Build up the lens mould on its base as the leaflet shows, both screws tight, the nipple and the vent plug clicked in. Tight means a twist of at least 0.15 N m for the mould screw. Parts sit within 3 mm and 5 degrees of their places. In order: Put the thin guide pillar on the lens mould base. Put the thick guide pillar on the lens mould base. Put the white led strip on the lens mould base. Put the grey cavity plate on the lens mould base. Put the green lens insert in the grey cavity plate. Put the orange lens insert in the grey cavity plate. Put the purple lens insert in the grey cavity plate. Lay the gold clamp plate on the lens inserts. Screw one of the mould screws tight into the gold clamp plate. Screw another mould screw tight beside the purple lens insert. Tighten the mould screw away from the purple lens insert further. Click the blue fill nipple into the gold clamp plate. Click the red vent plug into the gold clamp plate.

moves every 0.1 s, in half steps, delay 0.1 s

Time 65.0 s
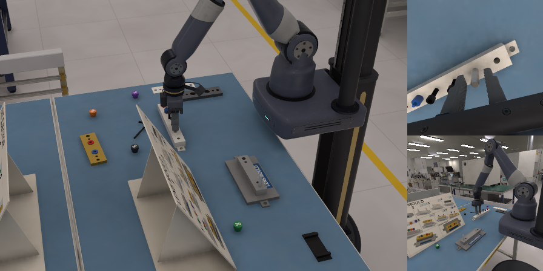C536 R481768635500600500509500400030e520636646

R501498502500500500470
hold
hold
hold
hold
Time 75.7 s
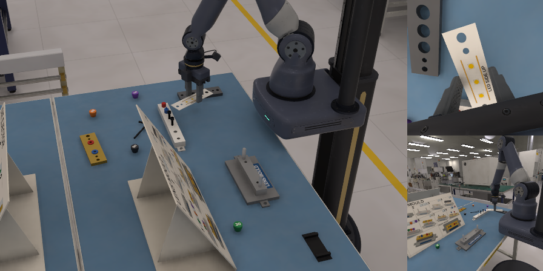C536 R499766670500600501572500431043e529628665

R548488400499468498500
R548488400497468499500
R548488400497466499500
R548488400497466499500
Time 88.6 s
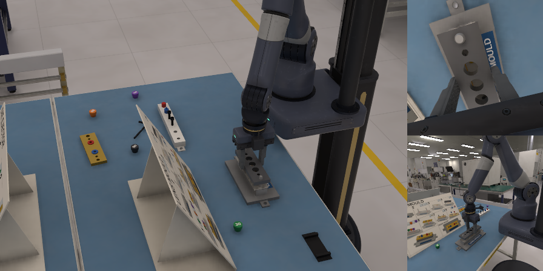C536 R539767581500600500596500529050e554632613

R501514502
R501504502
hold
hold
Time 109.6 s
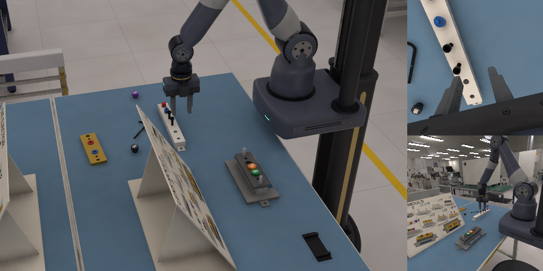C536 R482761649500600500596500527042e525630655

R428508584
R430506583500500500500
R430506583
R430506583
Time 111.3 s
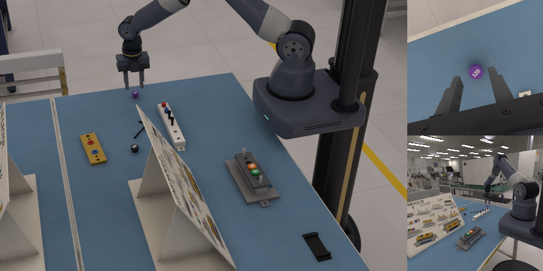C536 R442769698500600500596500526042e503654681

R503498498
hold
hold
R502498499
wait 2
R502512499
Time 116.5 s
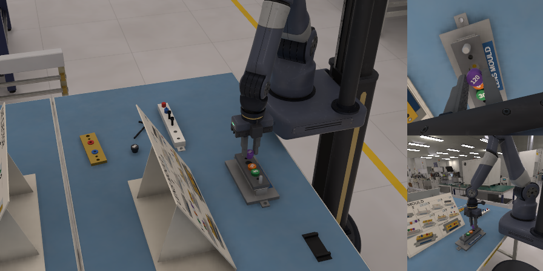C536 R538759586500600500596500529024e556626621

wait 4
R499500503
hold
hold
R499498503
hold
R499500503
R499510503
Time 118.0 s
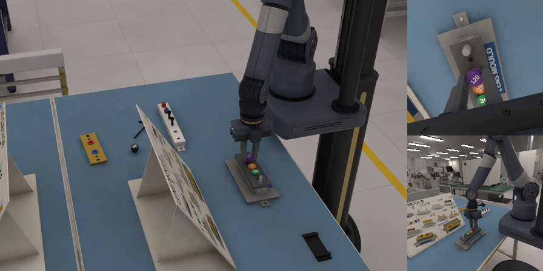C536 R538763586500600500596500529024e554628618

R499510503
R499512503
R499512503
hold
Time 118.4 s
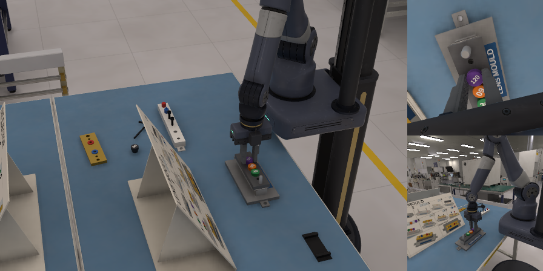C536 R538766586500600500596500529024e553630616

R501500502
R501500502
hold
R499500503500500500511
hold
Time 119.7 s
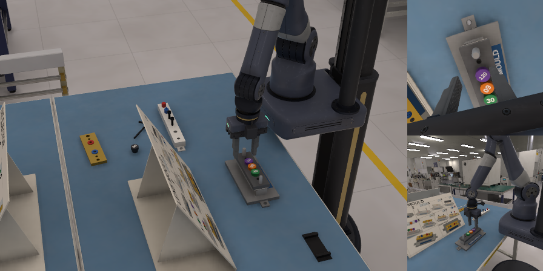C536 R530759590500600499596500529055e552626623

R408494545
R403504548500498500500
R403508548
R402510547501496502500
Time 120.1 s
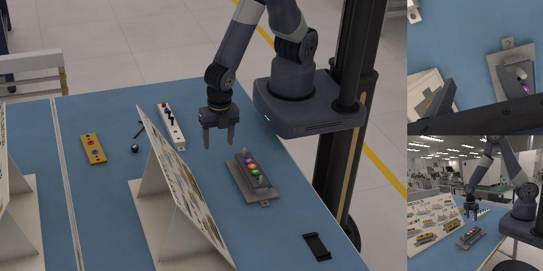C536 R510759599501600499595500530065e541628629

R401510542
R399508539501498502500
R398508537501498502500
R397510533
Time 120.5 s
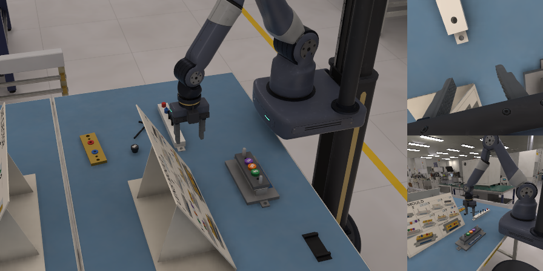C536 R488761608500600499595500532065e529633633

R397510528501498502500
R396510527501496502500
R396508524
R396508519500498500500
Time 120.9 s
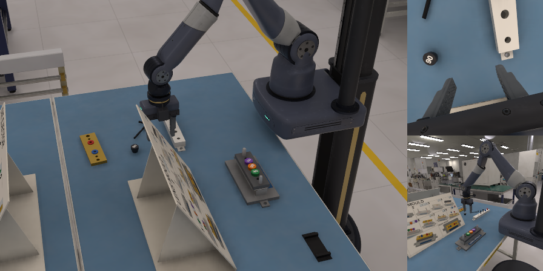C536 R465763614500600500594500534065e517642636

R395508515500498500500
R396508512501498502500
R395508510499498503500
R394508509499498503500
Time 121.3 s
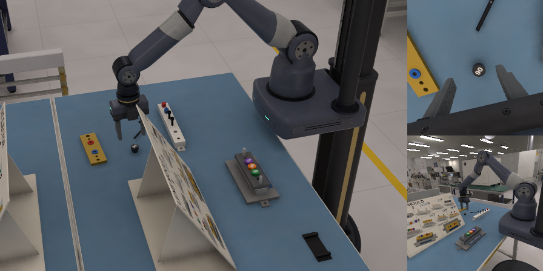C536 R442765617501600500593500536065e505654638

R393510507501498502500
R399512506
R411516505498498501500
R437518505
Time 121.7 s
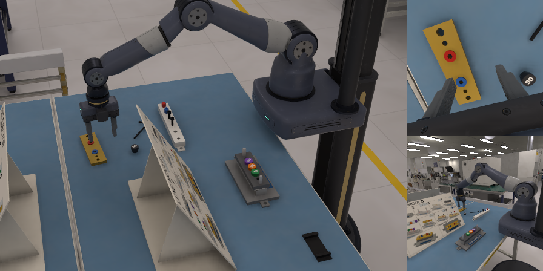C536 R420768618501600500593499537065e494675639

R462520503499498503500
R484510501
hold
hold
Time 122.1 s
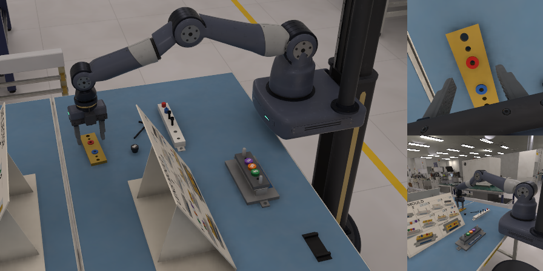C536 R415770619500600500592500538065e492682639

hold
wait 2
R502498499
hold
hold
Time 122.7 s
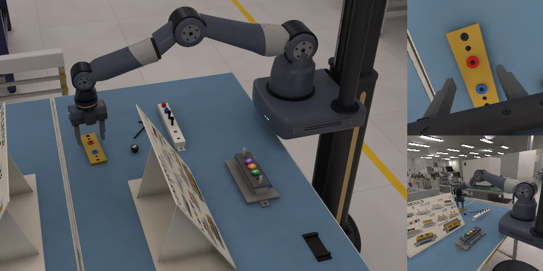C536 R415770619500600500592500538065e492682639

hold
R503512501
R506528501
R504534500
R501526502
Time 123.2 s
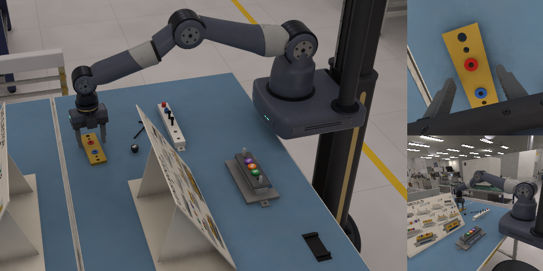C536 R416775619500600500592500538065e491685639

R501516502
hold
hold
R503498501500500500460
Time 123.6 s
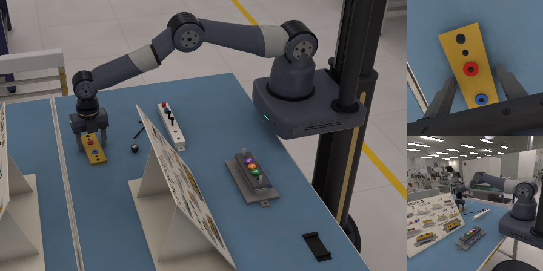C536 R415778619500600500592500538065e491686639

R501498502500500500460
R501498502500500500460
R501498502500500500460
R503496501500502500490
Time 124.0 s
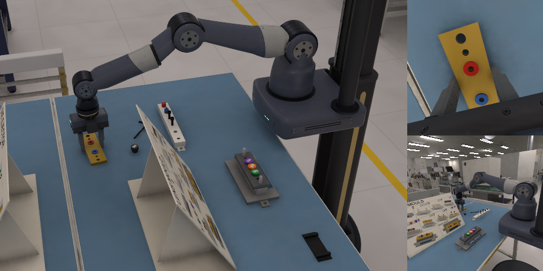C536 R415778619500600500592500538050e491686639

R503480501500502500490
R506460501500500500490
R524436504
R545424504
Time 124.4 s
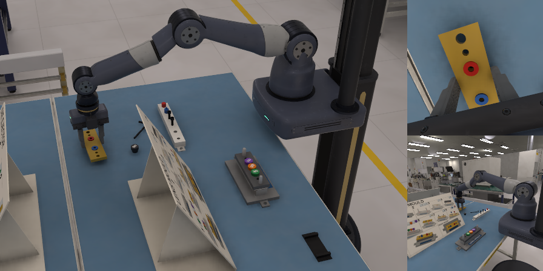C536 R418771619500600500593500538050e493678639

R571430507
R589450509500502500500
R602470511
R609482511499502498500
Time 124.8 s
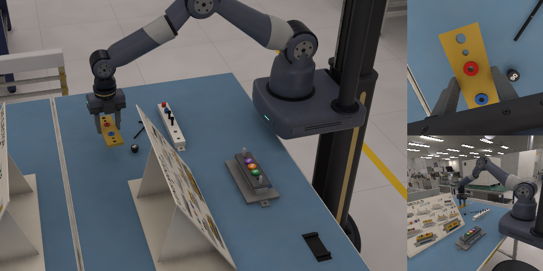C536 R435760620499600500593501537050e504655640

R609490511501502497500
R610492508
R608492502500502500500
R608492497500504500500
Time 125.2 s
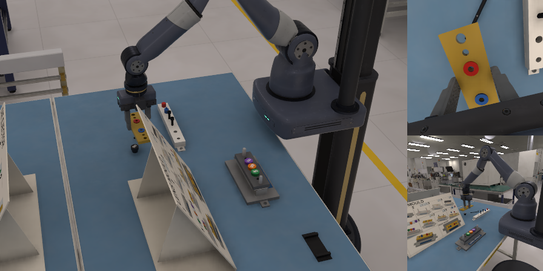C536 R459758621499600500594501535050e516640641

R607492493
R606492487499502498500
R607492478499502498500
R603492472499502498500
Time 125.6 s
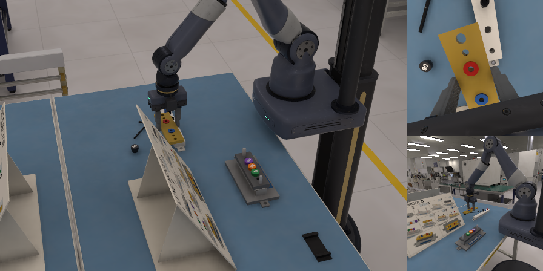C536 R482757618499600500594501533050e528631639

R600494464499502498500
R599494458
R596492453499502498500
R592492448
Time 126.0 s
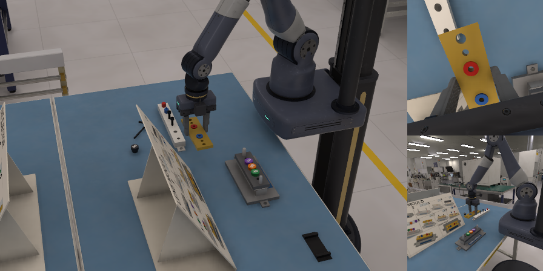C536 R503756608500600500595500532050e540626635

R589494443500502500500
R587494439500504500500
R587494435
R584496434499502498500
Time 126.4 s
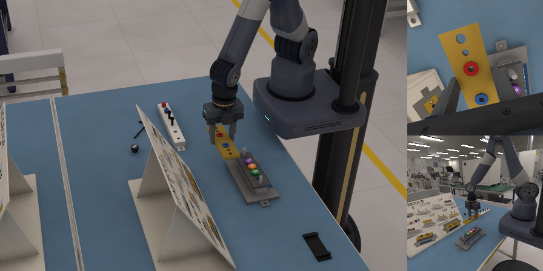C536 R522755595499600500595501530050e550625628

R581500438
R574504445499502498500
R552510459
R531512475
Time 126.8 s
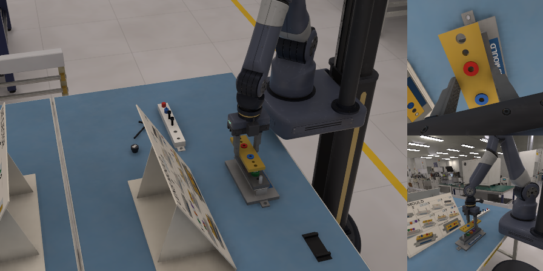C536 R538757583499600500596501529050e557626621

R512508490
hold
hold
R500498500
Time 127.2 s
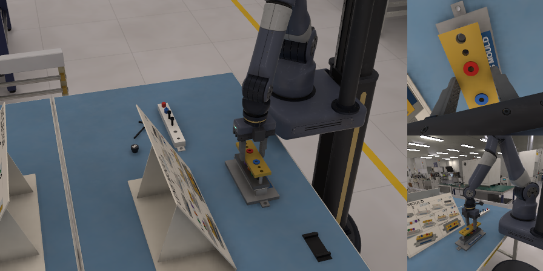C536 R539758582500600500596500529050e557627620

hold
hold
R499498503
hold
hold
R499498503
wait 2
R499504503
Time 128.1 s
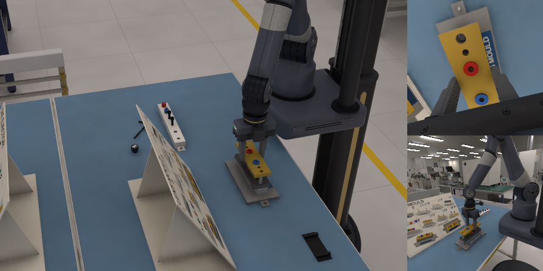C536 R539758581500600500596500529050e557627620

R499510503497500499500
R499512503
R499510503
R499510503
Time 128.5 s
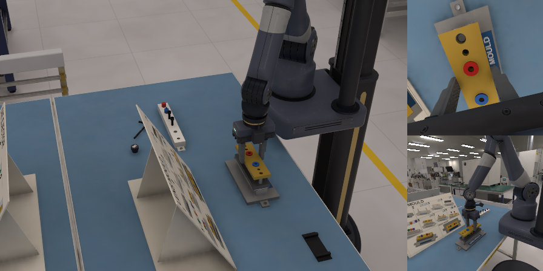C536 R539761582500600499596500529050e556628618

R499510503
R501510502
R501510502
hold
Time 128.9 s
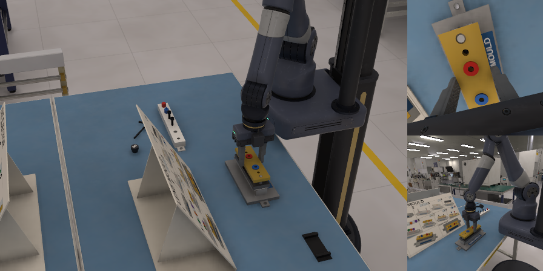C536 R539764582500600499596500529050e555630616

R499500503
hold
hold
R499500503500500500510
hold
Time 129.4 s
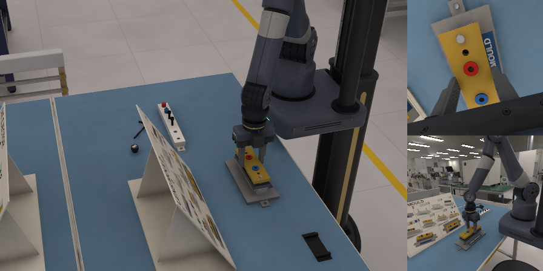C536 R539764582500600499596500529053e555630615

hold
hold
R501490502
R500474500
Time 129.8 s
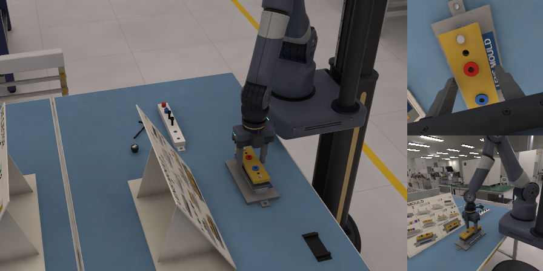C536 R539763582500600499596500529060e555629616

R486466516500494500468
R462470541500484500500
R444480560500476500500
R435490568500470500500
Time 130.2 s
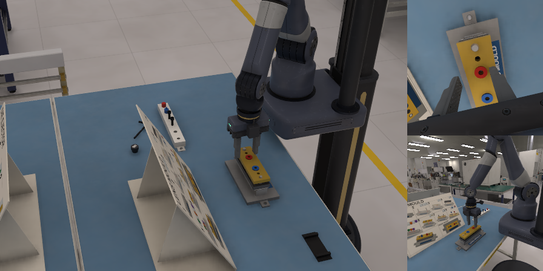C536 R532757589500600499592500539037e554625624

R429496574501468502500
R427500575501468502500
R427500575501468502500
R429500574501468502500
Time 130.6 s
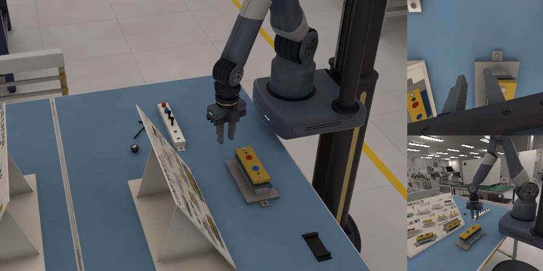C536 R517757605500600499580500559028e546624633

R427500575501468502500
R427502575501468502500
R427502575501468502500
R428500573501468502500
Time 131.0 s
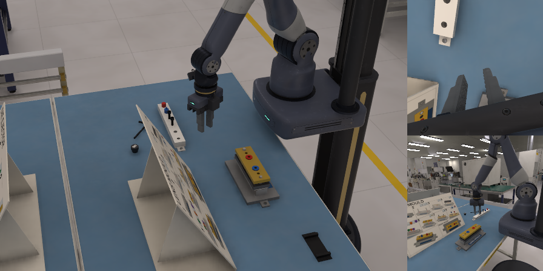C536 R501757621500600499564501577028e538625641

R428500573501468502500
R429502574501468502500
R431504573503468501500
R436508567503470501500
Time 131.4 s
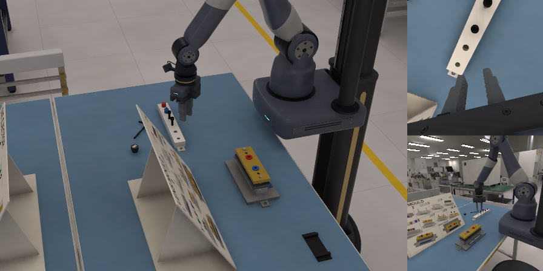C536 R486758637500600500544500590028e530628649

R448514552501474502500
R468518532500482500500
R485514517500490500500
R495506508
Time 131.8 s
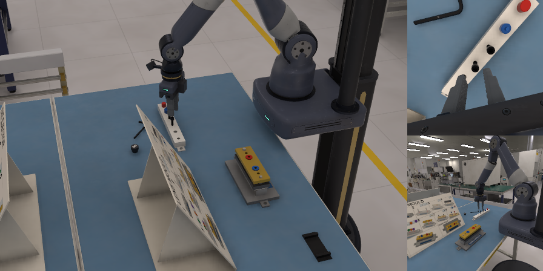C536 R478761645501600500530500595028e523632653

hold
hold
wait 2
R502500499
hold
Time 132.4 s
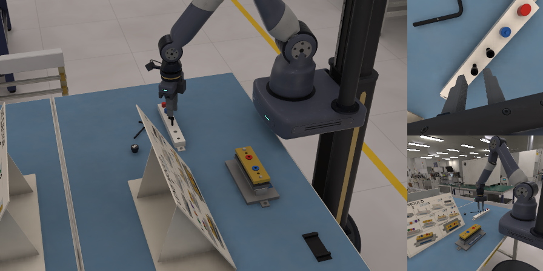C536 R478761645500600500530500595028e523632653

hold
hold
R503510501
R503522501
R500526500
